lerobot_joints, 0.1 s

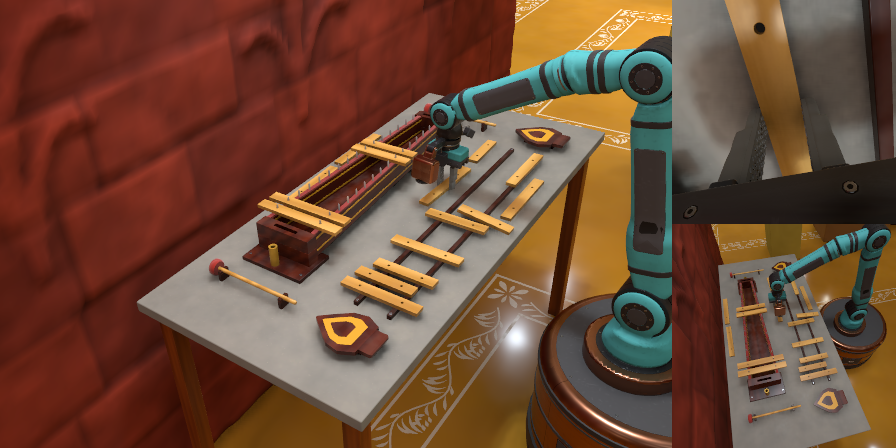R joints 35 5 114 0 61 -92, 555 -346 775, 0 0 -100, -84 55 0, 29. Base. Camera 643 1367 1800, 11 -82 -56, -99 -10 -5
{"j1.pos": 35.1, "j2.pos": 5.1, "j3.pos": 113.9, "j4.pos": 0.2, "j5.pos": 60.6, "j6.pos": -91.8, "grip.pos": 26, "forward.pos": 0.0, "left.pos": 0.0, "turn_left.pos": 0.0}

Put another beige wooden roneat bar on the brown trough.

{"j1.pos": 34.6, "j2.pos": 3.8, "j3.pos": 110.8, "j4.pos": 0.2, "j5.pos": 65.2, "j6.pos": -90.4, "grip.pos": 0, "forward.pos": 0.2, "left.pos": 0.1, "turn_left.pos": 0.0}
